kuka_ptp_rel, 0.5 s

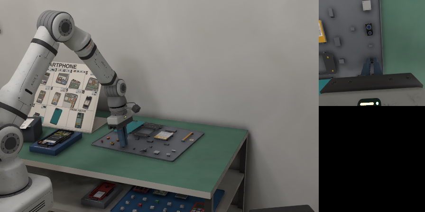R joints 16 33 109 -13 37 -92, 543 -168 824, -1 -14 -99, -100 6 0, 9. Torso joints 427. Base. Camera -952 -996 1539, 87 39 -31, 41 -91 -1

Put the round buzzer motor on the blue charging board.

PTP_REL {A1 -0.05, A2 -2.00, A3 -0.24, A4 0.61, A5 2.18, A6 -0.73}
GRIP(6.4)
